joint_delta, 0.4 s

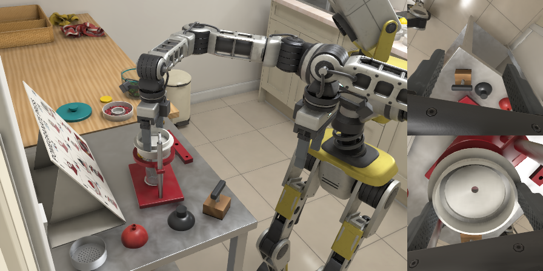R joints 97 55 -92 84 -86 94 -94, 495 -332 177, 0 0 -100, -83 -55 0, 93. L joints 118 29 -93 100 117 -96 -7, 390 81 302, 0 0 -100, 98 17 0, 72. Torso joints 440. Base. Camera 1046 414 803, -59 -59 -56, -73 69 4

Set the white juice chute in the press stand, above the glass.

R479502495504490476501496
